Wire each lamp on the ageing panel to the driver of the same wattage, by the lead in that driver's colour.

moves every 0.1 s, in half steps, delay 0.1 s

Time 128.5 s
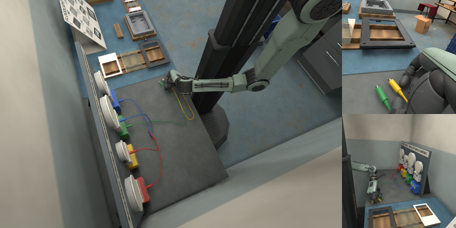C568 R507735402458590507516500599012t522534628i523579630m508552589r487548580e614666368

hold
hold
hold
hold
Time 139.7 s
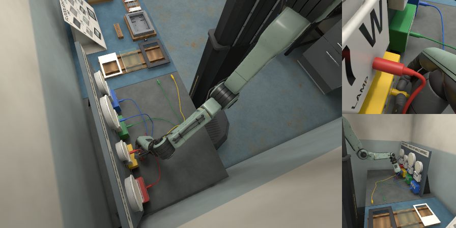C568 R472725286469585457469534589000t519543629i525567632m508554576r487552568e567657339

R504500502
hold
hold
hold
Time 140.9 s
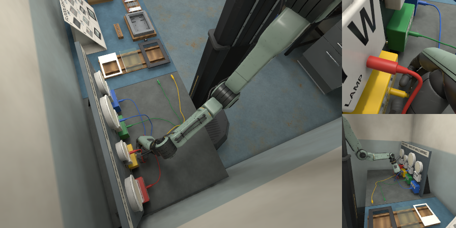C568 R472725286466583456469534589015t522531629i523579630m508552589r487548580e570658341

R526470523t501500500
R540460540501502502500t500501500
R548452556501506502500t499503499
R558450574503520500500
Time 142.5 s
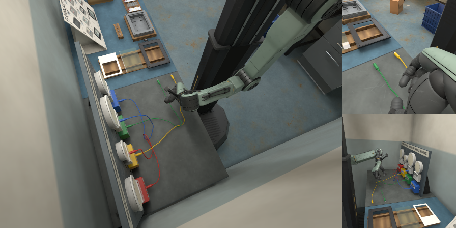C568 R511706369450586513551517584012t523534629i523579630m508552589r487548580e604667370

R529530615511544494500
R527540612510544490500
R523548608507546487500
R518556591507544487500
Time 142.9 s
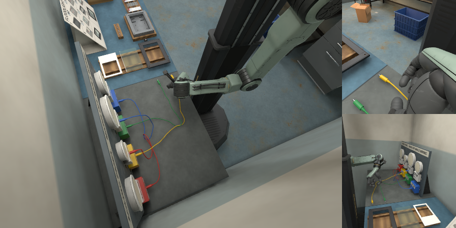C568 R518715395463588532577509563012t523534629i523579630m508552589r487548580e602667368

R511560571506536485500
R507556543504524489500
R505546522502512493500
R502526509
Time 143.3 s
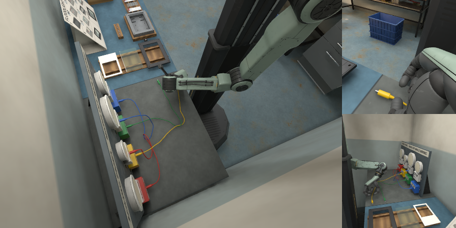C568 R520727406477589540588501548012t523534629i523579630m508552589r487548580e593666368

R501508502500502497500
hold
R498500501
R498502504t500501500i500499501
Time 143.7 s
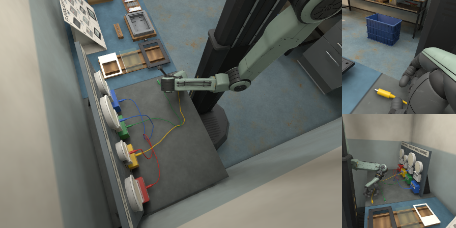C568 R520728406479589540588500547012t523534629i523579630m508552589r487548580e592666368

R495510519t500504500i501495501
R491520533i501495500
R491526530498502501500t500504500i501494500
R492526519i500494500
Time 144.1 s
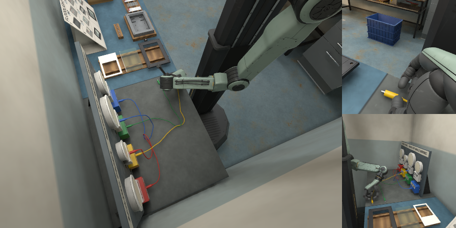C568 R519732412479589540589500546006t523538629i524573631m508552589r487548580e589666368

R496520508i500495500
R500512503t500502500i501494500
Rt500503500i501494500
Rt499500500i500499500
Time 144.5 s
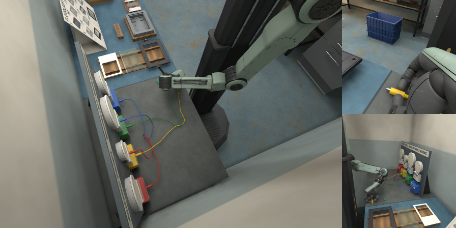C568 R518735413479589540589501546001t523540629i525567632m508552589r487548580e588666368

Rt500503498i500497497m500500499r500500499
R500504500t500507496i501493495m500500496r500500496
Rt501510495i502490494
Ri502491495m500500496r500500496
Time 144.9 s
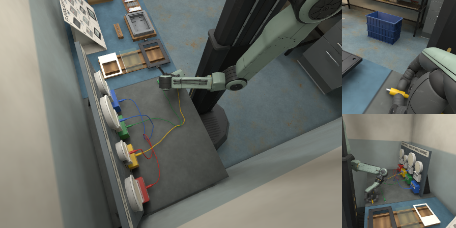C568 R518735413479589540589501546000t523541628i525566630m508552586r487548577e588666368

Rt501511496i502490495m500500496r500500497
Rm500500496r500500497
Rm500500496r500500497
Rm500500496r500501497
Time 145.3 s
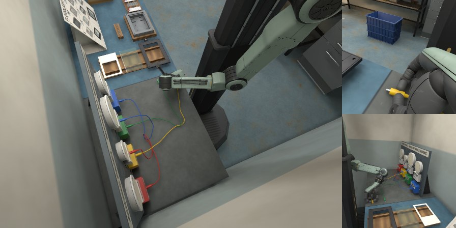C568 R518735413479589540589501546000t523541628i525566630m508553581r487548573e588666368

R502498499t501512495i502488494m500500496r500501497
R500482500t502516492i503485491r500501497
R495460497t502515493i503486492m500501498r500501497
R487440490500492503500t501510495i502490494m500501498
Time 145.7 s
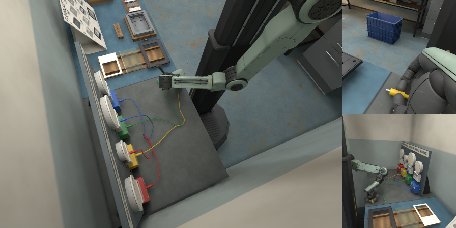C568 R518731413479589540589501546000t523541628i525565631m508553577r487550569e589666368

R475428482498480504500t501508497i502492496m500501498r500501498
R459424469497466505500t501510496i502491495r500502499
R443424459494454508500t501512494i502489493
R430434452492448509500t502514493i502488492
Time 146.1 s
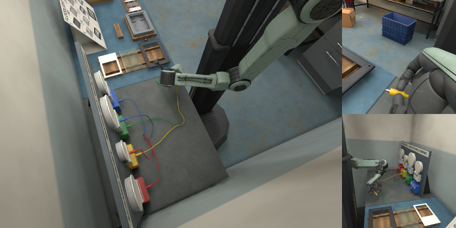C568 R508714405466589530575506566000t522541628i525565631m508554575r487552567e593666368

R420446446490448510500t502515492i503486491
R415456443489448509500t502517491i503485490
R411462441489446506500
R408470441489446506500t503518491i503483490
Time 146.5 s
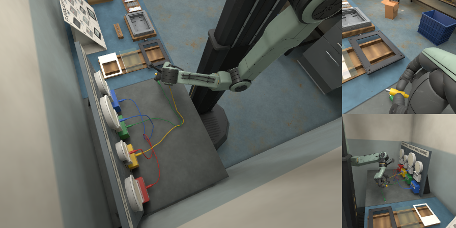C568 R490704392454589506543516589000t522542628i526566631m508554575r487552567e590666367

R406474442488448507500
R404480442487446506500
R402484443485446504500
R401488444486446501500
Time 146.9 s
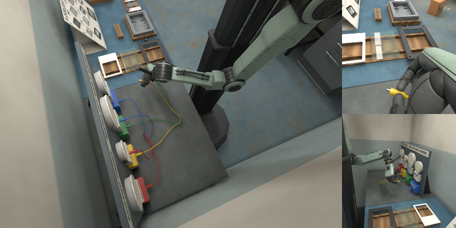C568 R469699378455587479504525597000t522542629i525565631m508554575r487552567e580665366

R400490447487448500500
R407492452488456502500
R417496462490464500500
R435498471493478501500
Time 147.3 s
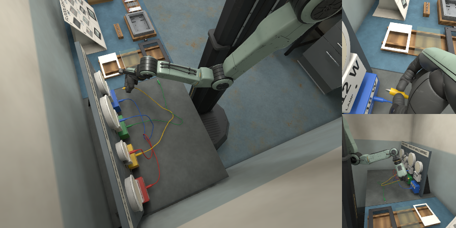C568 R449698366467585459472533590000t522542629i525565631m508554575r487552567e565660366

R454498478
R476500489
hold
Rt502516492i503485491
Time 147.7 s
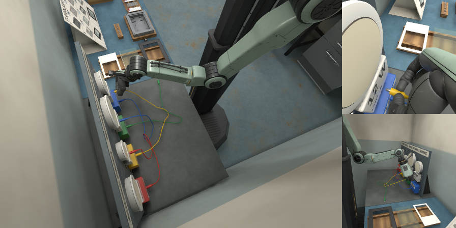C568 R443698363468584456469534589000t522542629i525565631m508554575r487552567e559658366

R500498500t502512494i502489493
Rt502509496i502492496r500500499
R493500498
R488498494
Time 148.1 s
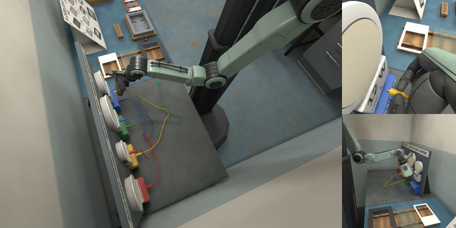C568 R442698363467584456469534589000t523541629i526565631m508554575r487552566e559658366

R488498494i501492495r500500501
R492498496
R496498498
R499494498
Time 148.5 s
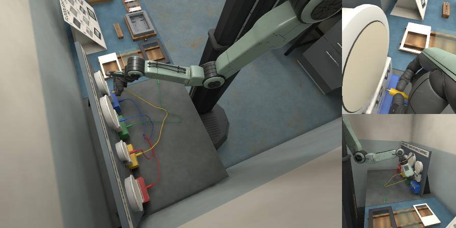C568 R440698362467584456469534589000t523542629i525566631m508554575r487552567e557657365

R497494500i501491495
R494496499t502511495i502489494m500500501
R494498499t502513493i503487492
R493498498t502515492i503486491
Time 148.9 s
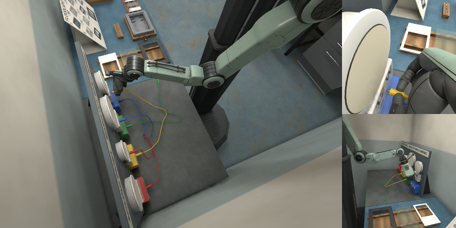C568 R440697362467584456469534589000t523542629i525566631m508554576r487552567e556657365

R493498498t503516491i503484490
Rt503518490i504483489
hold
hold
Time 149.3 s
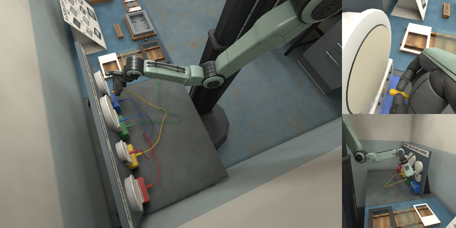C568 R440697362467584456469534589000t522542629i525566631m508554576r487552567e556656365

hold
R493498498
R490498498
R489498496
R488498494
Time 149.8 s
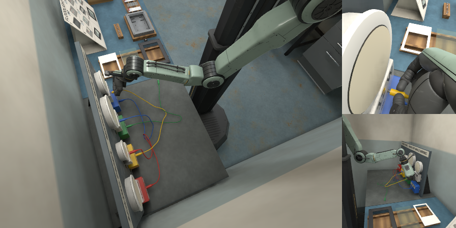C568 R439697362467584456469534589000t522542629i525566631m508554576r487552567e555656365

hold
hold
hold
R488498494
R485498494
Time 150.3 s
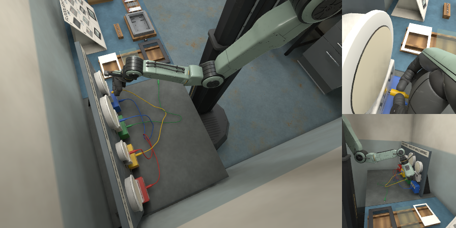C568 R439697362467584456470534589000t521542628i525566631m508554576r487552567e555656365

R484496493
R482498491
R485498494
hold
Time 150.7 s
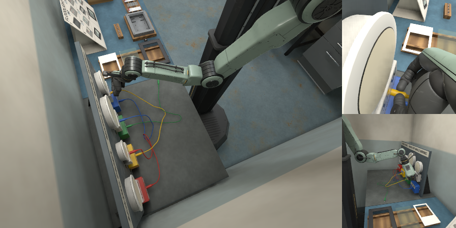C568 R438697361467584456470534589000t521542628i525566632m508554576r487552567e554655365

hold
R497498500
R504500505
R505500503
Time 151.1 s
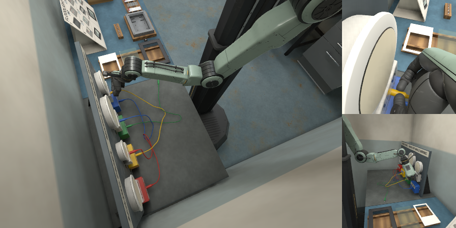C568 R438697361467584456469534589000t521542629i525566632m508554576r487552567e555656365

hold
hold
Rt501509496i502491495
Rt499500500i500499500
Rt500499500i500501500
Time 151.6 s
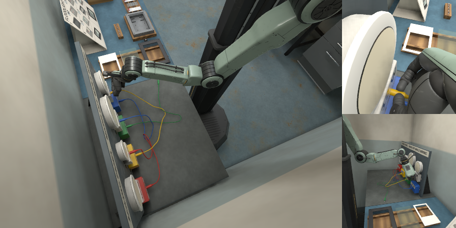C568 R438697361467584456469534589000t522542629i525566632m508554576r487552567e555656365

R503500503500500503500
Rt500499499i500501499
R503502500500502503500i500502500
R502500499498502504500t500495500i499505500m500500501r500500501
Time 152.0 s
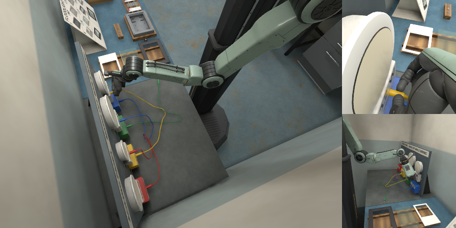C568 R438697362466583456469534589002t522540629i525567631m508554576r487552567e556656365

R503498500497502505500t500491500i499510500m500499506r500498505
R516486507498502504500t501491502i499510499m500498509r500499506
R534474513501504502500t500497500m500498509r500499506
R556468524504516502500t500501500m500500507r500499506
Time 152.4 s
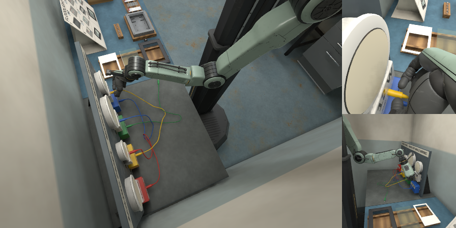C568 R441695363463582456470534589014t522531630i523578631m508552583r487551573e560658366

R578472532508530501500t500503499r500498505
R595486541512544498500r500498504
R606502548516558497500m500500501
R609522551517562496500
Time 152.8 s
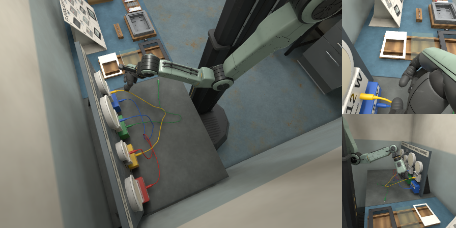C568 R459691372453584473495527596013t522534629i523579631m508552589r487548579e574663365

R606538551518564493500
R597552550516564492500
R590564548515564490500
R583576546514564486500
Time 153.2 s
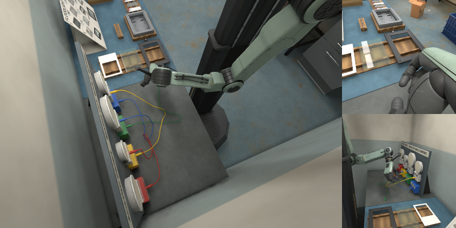C568 R481700385451587508542515590012t522534629i523579631m508552589r487548579e583665365

R571586540514562486500
R554588531510556487500
R536582522508546488500
R521568514504526492500
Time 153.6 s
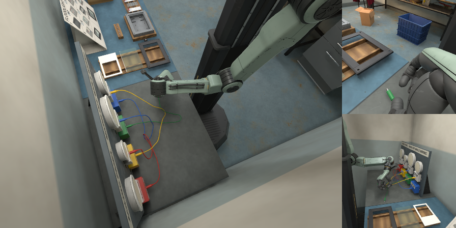C568 R496718394469589534577503564012t522534629i523579631m508552589r487548579e576664364

R511552507
R507528502499502498500
hold
hold
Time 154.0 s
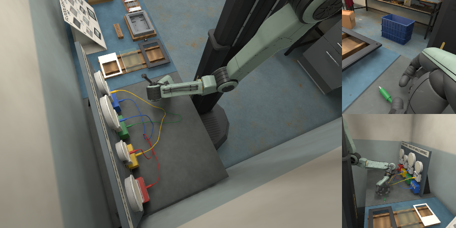C568 R499728396474589538582500557012t522534629i523579631m508552589r487548579e574663364

hold
R487510516500516500500t500501500i500498500
R478522530500532500500t500504500i500495500
R479526528499534498500
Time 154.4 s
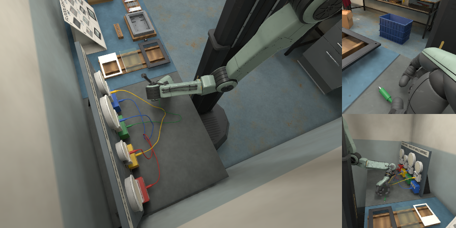C568 R497729398477589540587500550011t522534629i523578631m508552589r487548579e566661365

R487526519499528498500t500503500i501495500
R495520507500518500500t500502500i501495500
R501512502498508501500i501495500
Rt500502500i500495500
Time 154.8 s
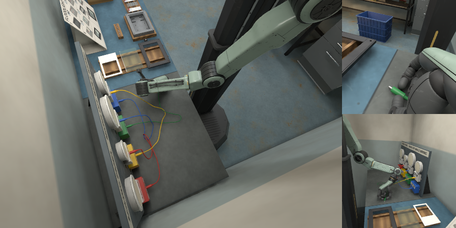C568 R495735401485589543594500533004t522539629i524571631m508552589r487548579e556657366

R500502500t500502500i500495500
Rt500499500i501495500
R500502500t500502499i501497498
Rt500507497i501494496m500500497r500500497
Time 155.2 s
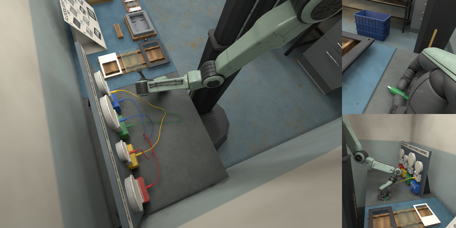C568 R495735401485589543594500533001t523539628i525567631m508552589r487548579e556657366

Rt501511495i501492494m500500496r500500496
Rt501508497i501494496
Rt501505499i501495498m500500496r500500497
Rt501503500i501496499m500500496r500500497
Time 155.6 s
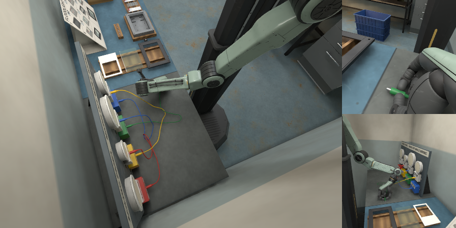C568 R495735401485589542594500533000t522541627i525566630m508552585r487548575e556657366

Rm500500496r500500497
R500498500t501505498i501494497m500500496r500501497
R501480494t501509496i501491495m500500496r500501497
R501462489t501507497i501493496r500501497
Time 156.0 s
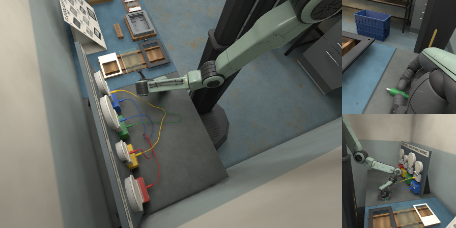C568 R495734401485589542594500533000t522541628i525566630m508552580r487549571e557657366

R504458479501494507500t502508497m500501497
R506458469499486514500t502510496i502491495r500501498
R509458464497482515500t502512495i502489493r500502499
R511456447497474515500t503514494i503487492m500501499r500502499
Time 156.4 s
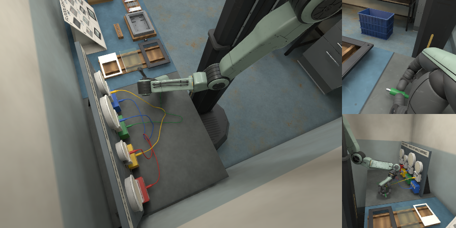C568 R495725396476588540592507540000t522542628i525566630m508553576r487550568e569662364

R512454426498466517500t503515493i503486491
R512454410498462517500t503516492i503485490
R512458397496460514500
R510464389494460512500
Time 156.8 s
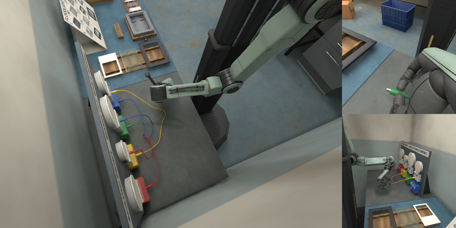C568 R497714378456585529577519561000t522542628i526566631m508554575r487552568e585665363

R510468386493462511500
R509472384494462508500
R508476383494462505500
R506478381493464504500
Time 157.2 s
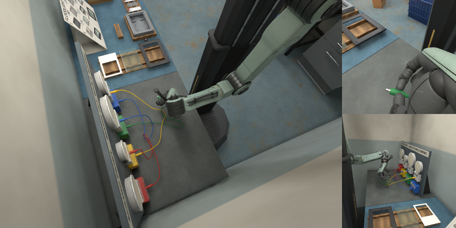C568 R499707352444582511554526580000t522542628i526566631m508554575r487552568e590666361

R504480381491466502500
R502482379493466498500
R500484379495466497500
R500484379493468495500
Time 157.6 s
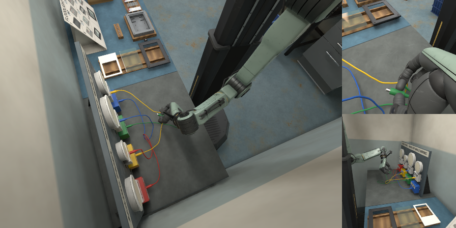C568 R500703325443582493532530590000t522542628i526566631m508554575r487552568e587665355

R498486378495470494500
R497488379496470493500
R494488379496468493500t504516492
R491490378493466495500
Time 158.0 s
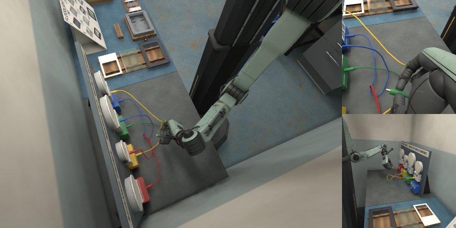C568 R500700298451584479513531594000t522542628i526566631m508554575r487552568e581662343

R490492380489464496500
R488492381487462497500
R482492380489462499500
R476494388489464499500
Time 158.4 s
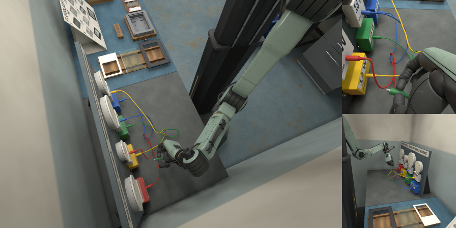C568 R498699270461584462488537592000t522542628i526566631m508554575r487552568e576657331

R469498402489470499500
R465500423492478499500
R466498448
R472498472
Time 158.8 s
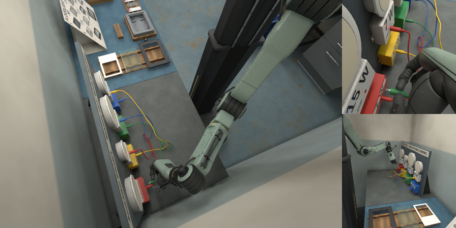C568 R492698250470582451471542586000t522542628i526566631m508554575r487552568e569650322

R486498489
Rt505514493i502485491r500500499
Rt504510495i500489493
Rt504506497i501494496m500500499
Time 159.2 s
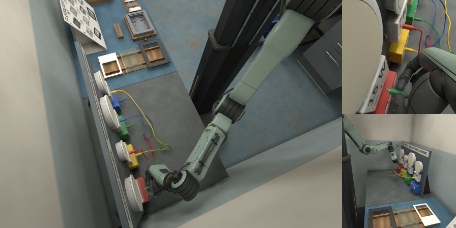C568 R489698247470581450471542586000t523542628i525566630m508554575r487552567e568649320

Rt503506498
hold
Rm500500501
hold
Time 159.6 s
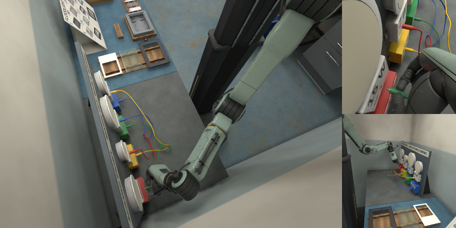C568 R489698247470581450471542586000t524542628i525566630m508554575r487552567e568649320

hold
hold
R493502498
R487502497
R489500496
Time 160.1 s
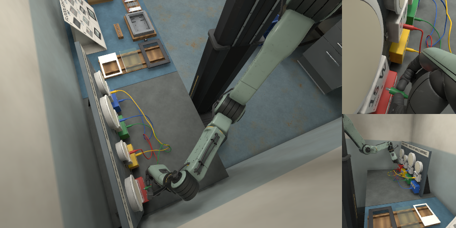C568 R488698247470581450471542586000t524542628i525566630m508554576r487552567e567648320

R492498496
R496496498
R499494498
R497494500
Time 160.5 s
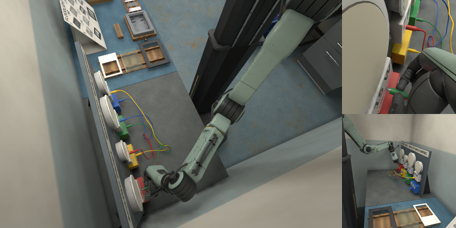C568 R487698247470581450471542586000t524542628i525566630m508554576r487552567e566648319

hold
R494500499
R493500498t501508496i501492495
Rt502510496i502490495
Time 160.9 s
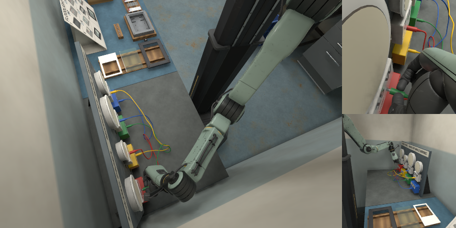C568 R486698247470581450471542586000t524542628i525566630m508554576r487552567e566647319

Rt502512495i502489494
Rt502513494i502487492
Rt503515493i503485491
Rt503515492i501483488
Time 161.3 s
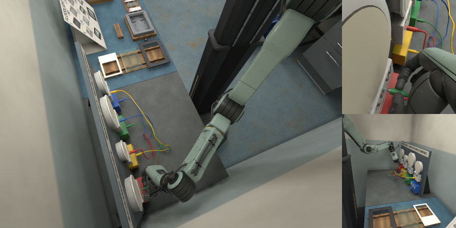C568 R486698247470581450471542586000t523543628i532567632m508554576r487552567e566647319

Ri497482487
Rt504515493i502483490
Rt504513494i503486492
Rt503508497i502490495m500500499
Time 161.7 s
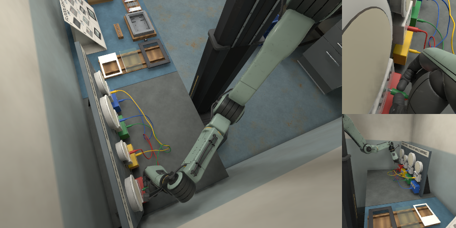C568 R486697246470581450471542586000t523542628i525566631m508554576r487552567e566647319

Ri502491495
hold
Ri502490494
R496500498t503511495i502489493m500500501
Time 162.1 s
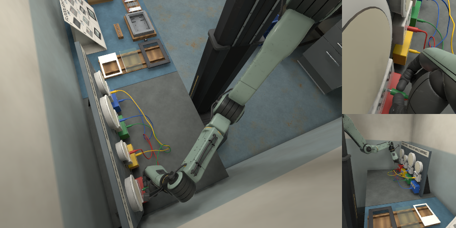C568 R486697246470581450471542586000t523542629i525566631m508554575r487552567e566647319

R493500498t503512494i502487492
R490498498t504514493i503486491
R490498498t504516492i503484490
Rt504518491i504483489
